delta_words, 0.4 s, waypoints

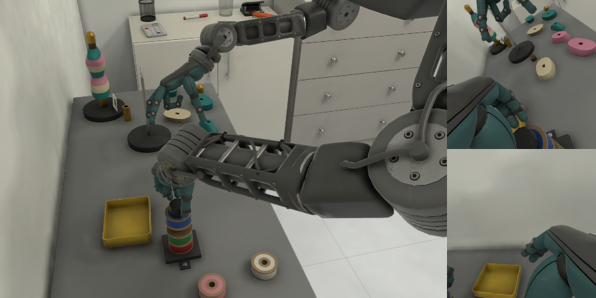R -107 494 816, 4 77 -64, -100 0 -7, 96, tips 15 -12 123, 23 106 124, 6 106 125, -10 40 66. L -89 568 608, -1 100 -1, 44 0 -90, 46, tips 15 -16 124, 23 -77 125, 6 -77 125, -10 -40 66. Base. Camera 702, 0 58 81, 100 0 0

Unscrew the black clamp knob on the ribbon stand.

R right 0t500500500i500500500m500500500r500500500 L left 2 near 2 cw 43 close 1t500501500i500500500m500500500r500500499 B500500500
